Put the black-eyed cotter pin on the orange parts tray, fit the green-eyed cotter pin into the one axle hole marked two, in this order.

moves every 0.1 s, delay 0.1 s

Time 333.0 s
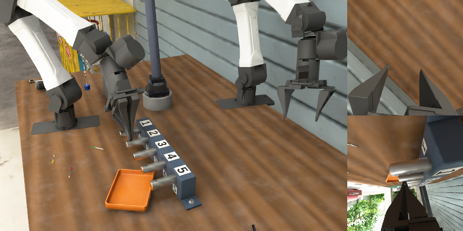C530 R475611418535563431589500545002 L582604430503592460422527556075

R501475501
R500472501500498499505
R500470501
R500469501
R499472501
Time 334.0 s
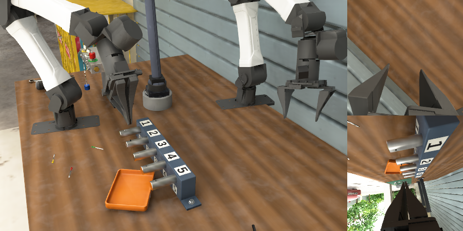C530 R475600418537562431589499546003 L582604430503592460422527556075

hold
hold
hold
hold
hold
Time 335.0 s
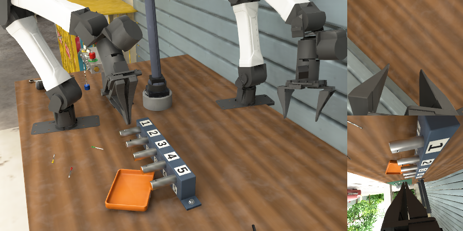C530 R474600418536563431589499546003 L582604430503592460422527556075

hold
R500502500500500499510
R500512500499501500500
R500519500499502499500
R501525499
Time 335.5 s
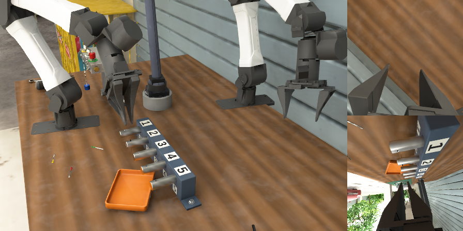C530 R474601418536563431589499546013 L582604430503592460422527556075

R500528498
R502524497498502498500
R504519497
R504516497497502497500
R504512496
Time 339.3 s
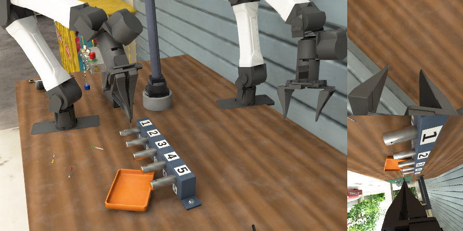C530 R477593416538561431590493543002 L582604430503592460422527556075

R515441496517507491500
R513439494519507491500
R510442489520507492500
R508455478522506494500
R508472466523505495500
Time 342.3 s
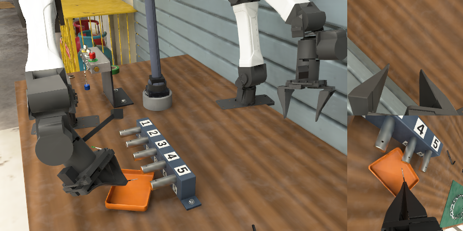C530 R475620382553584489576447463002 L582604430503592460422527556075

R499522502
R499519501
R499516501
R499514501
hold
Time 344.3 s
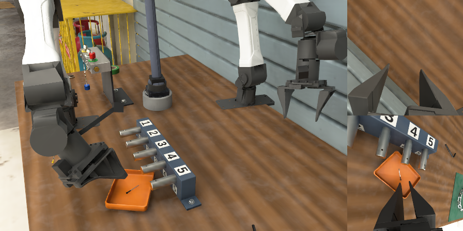C530 R471614388553584485563450441020 L582604430503592460422527556075

R463507572534549496500
R463510571535550495500
R463510566533550495500
R465510559530548494500
R469511553528545494500
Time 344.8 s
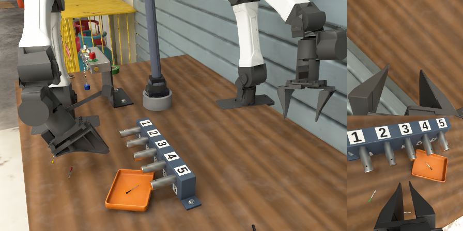C530 R457616412549586486520473406020 L582604430503592460422527556075

R476511547525538494500
R482511541523531495500
R488511532519523495500
R493511524516517496500
R496512515512512496500
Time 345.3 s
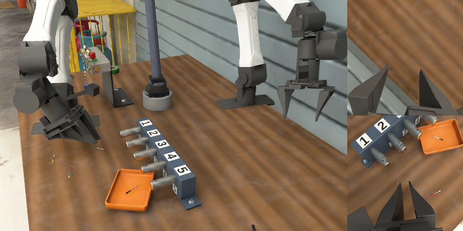C530 R449619424547587485485491402020 L582604430503592460422527556075

R499512508
R501510504
hold
R502504500
hold
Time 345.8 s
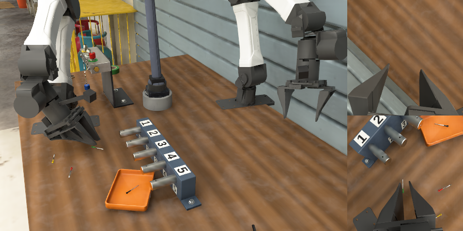C530 R448622426547587488480498402020 L582604430503592460422527556075

R502502500
R501505503501500498500
R500509506502499499500
R499513509503498499500
R499515511504498499500
R498514510
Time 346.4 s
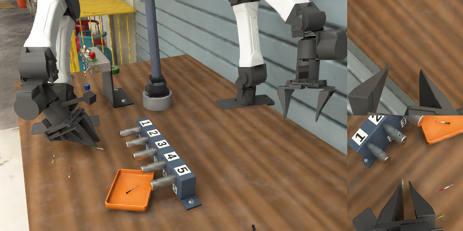C530 R448625427547588491480500402020 L582604430503592460422527556075

R499512508
R499509505501498499500
R500507504
hold
hold
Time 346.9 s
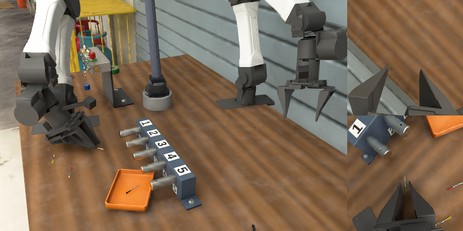C530 R447627429547588494481503402020 L582604430503592460422527556075

hold
R498504502501500501500
R496505502503500503500
R496506503504500503500
R496506504505500503500
R496505505505500503500
R496505505
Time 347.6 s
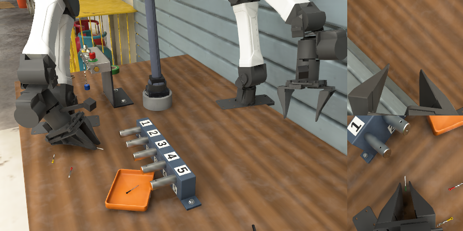C530 R447628429547588496481505402020 L582604430503592460422527556075

R496504505504500503500
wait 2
R496505505504500503500
R496505505504500503497
hold
R496505505504500503497
hold
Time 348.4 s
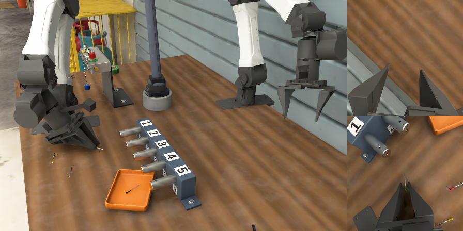C530 R447628430547588497481507402014 L582604430503592460422527556075

R497505506504500502497
hold
R497505506504500502497
hold
R497505506504500503497
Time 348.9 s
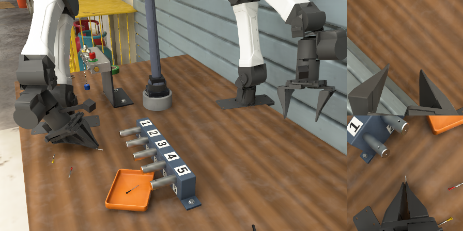C530 R447628429547588497481508402005 L582604430503592460422527556075

R496505506
hold
hold
R498498501501500502500
R501492497499501501504
R501488496
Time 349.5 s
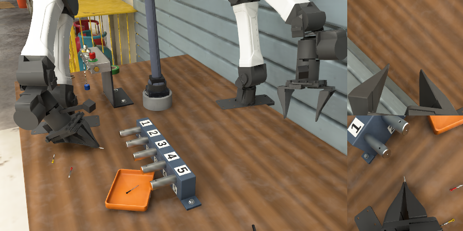C530 R447628430547588498481508402001 L582604430503592460422527556075

R501485494
R500484493
R500486494500501502500
hold
R500493498
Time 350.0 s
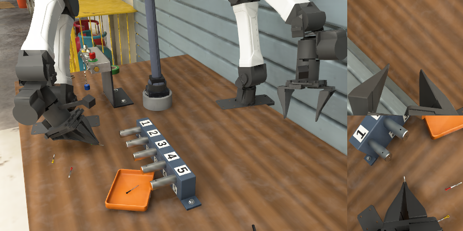C530 R448625429547588497481507402001 L582604430503592460422527556075

R499495498
hold
R498495496499500501500
R499494494494495499500
R500491491489488497500
R501488489482478496500
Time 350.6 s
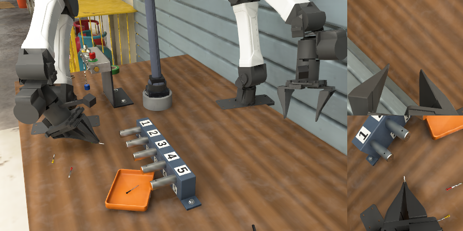C530 R448624429547588498482507402001 L582604430503592460422527556075

R502485487476468494500
R505480485468459493500
R509478484462451492500
R512478483457447492500
R515478482454445492500
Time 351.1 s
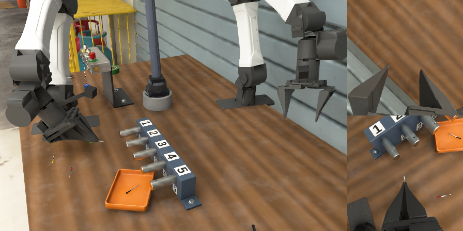C530 R448621427552585496515486402001 L582604430503592460422527556075

R517479482452444492500
R519479481451444492500
R520479481450445492500
R521480481449446492500
R522480482449447492500
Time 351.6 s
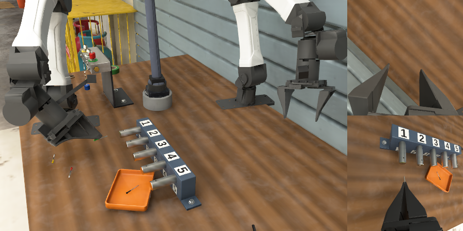C530 R453616423561579492557449436001 L582604430503592460422527556075

R522480483449449492500
R523478484447450492500
R523476485445451492500
R523476487444451491500
R524475488443452491500
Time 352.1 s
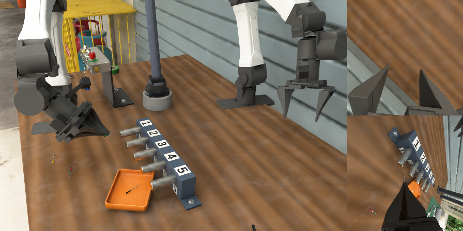C530 R460611419572569490569429513001 L582604430503592460422527556075

R523476489443453490500
R522479491444454490500
R521482495445455489500
R519485497445456489500
R518485498446458489500
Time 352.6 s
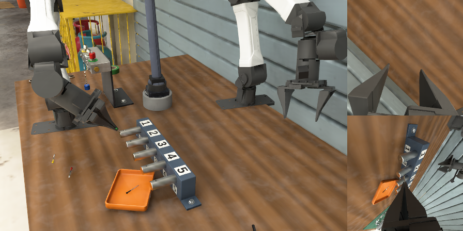C530 R467606418581558494542450576001 L582604430503592460422527556075

R517487499449461489500
R514492500455466490500
R512496501463472491500
R509498501470478493500
R507500501477483494500
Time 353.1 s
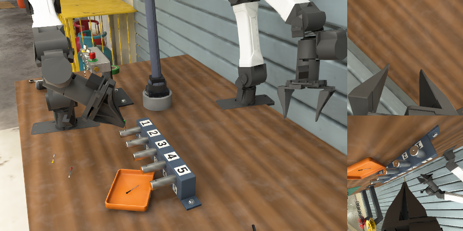C530 R471603417587548499505493600001 L582604430503592460422527556075

R506503501484487495500
R504507501491491497500
R503508502
hold
hold
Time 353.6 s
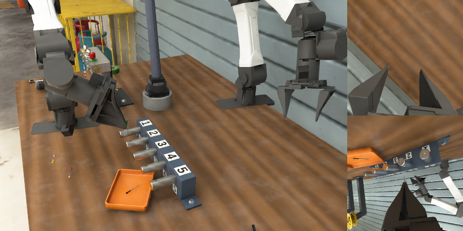C530 R472604417589546501495507600001 L582604430503592460422527556075

hold
R502507504501497498500
R502510504502498498500
R502514505503498497500
R502515506503498497500
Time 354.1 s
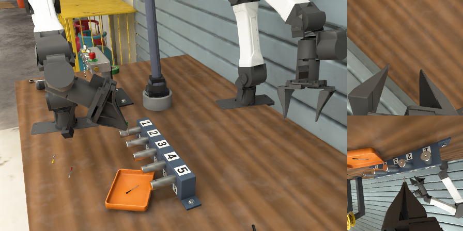C530 R472605417589546502494507600001 L582604430503592460422527556075

R503514506502497496500
R503511505
R503508504
hold
R502501502
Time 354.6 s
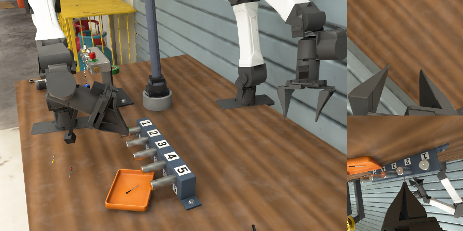C530 R472609418589545504493505600001 L582604430503592460422527556075

R502498500499499498500
R501498500
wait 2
R502499498
R502499496499500499500
hold
R502499496
hold
R501498498
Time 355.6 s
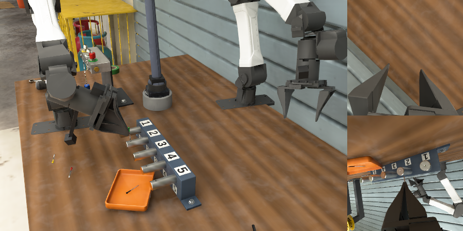C530 R473609418590544504493506600001 L582604430503592460422527556075

hold
R501498499
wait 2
R501500498
R501502497500500499500
R502504496
R502505497501500500500
R501505497
R501505498502500500500
R501505498
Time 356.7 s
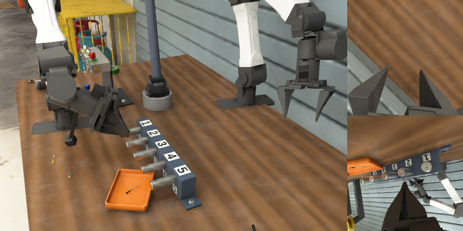C530 R473610417590544504493505600001 L582604430503592460422527556075

R501506498502500501500
hold
hold
R500501498
hold
R500501498500500500508
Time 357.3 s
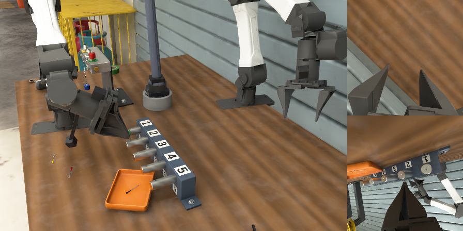C530 R473611418589545505492503600001 L582604430503592460422527556075

R500500500499500499500
R499501503499499498500
R499503502
R500507502500499498500
R500508501
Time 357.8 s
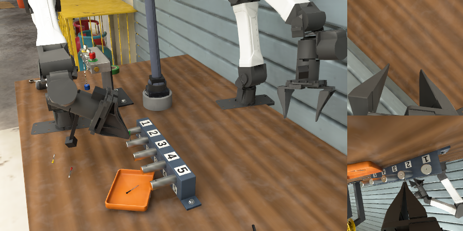C530 R473612418589545505493503600002 L582604430503592460422527556075

R500509501
R500509501
R500508501
R500507501
hold
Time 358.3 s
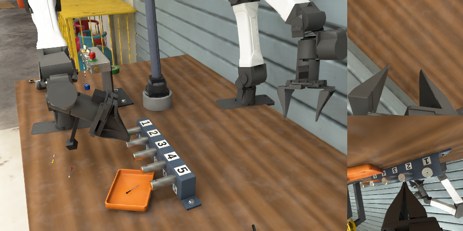C530 R473613418590544506492503600002 L582604430503592460422527556075

hold
R499507502500499500511
hold
R499507502
hold
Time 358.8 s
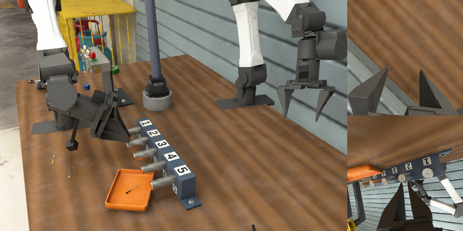C530 R473613418590543506492503600013 L582604430503592460422527556075

R498499501499499500500
R498485499498499499500
R493474498497499498500
R485464497
R476460496498499499507
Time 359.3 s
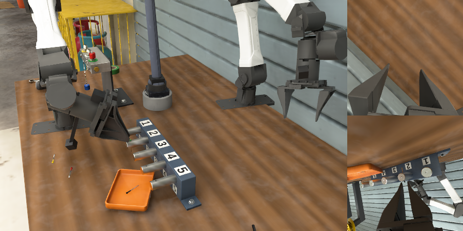C530 R471610417590544505493504600013 L582604430503592460422527556075

R466463498501498499500
R462470505504497500510
R463477512507496500500
R472484518507495500500
R484490520506494500500
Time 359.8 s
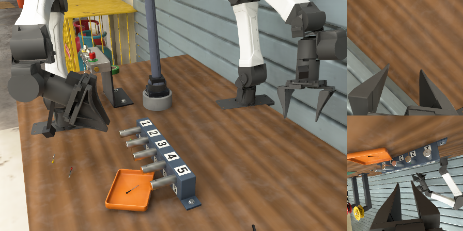C530 R459600412589545502496505600030 L582604430503592460422527556075

R494493518
hold
R501495505
hold
hold
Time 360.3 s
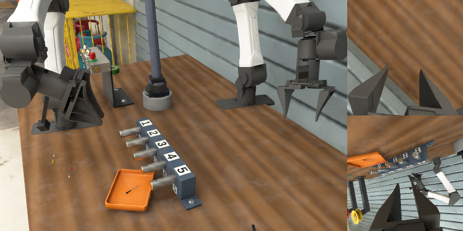C530 R457600417589546507492500600030 L582604430503592460422527556075

hold
hold
hold
hold
hold
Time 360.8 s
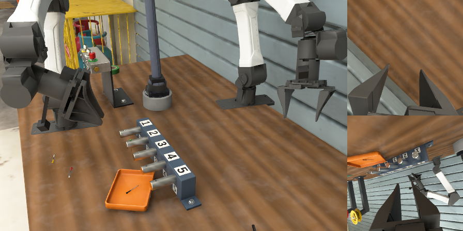C530 R457600418589546508491500600030 L582604430503592460422527556075

hold
hold
hold
hold
hold
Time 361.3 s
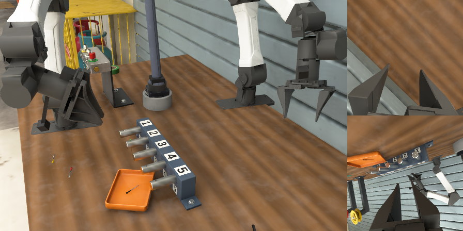C530 R457600418589546508491500600030 L582604430503592460422527556075

done
